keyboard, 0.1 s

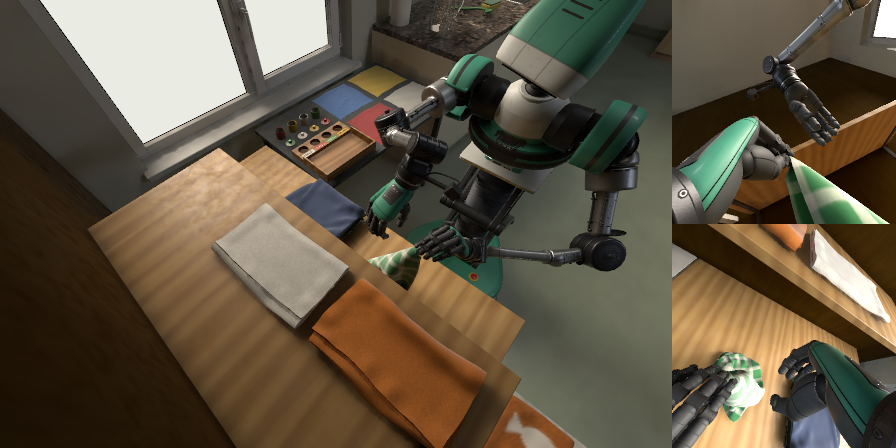R 105 631 431, 13 99 8, -84 15 -52, 32, tips 15 23 124, 21 70 125, 4 70 125, -12 70 121, -28 72 109. L 175 662 389, -92 -4 -39, 0 100 -9, 0, tips 14 -50 122, 22 -53 127, 4 -47 126, -12 -47 122, -28 -49 109. Base. Camera 949, -5 81 58, 100 6 0

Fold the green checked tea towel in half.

R> a5 r2 w5
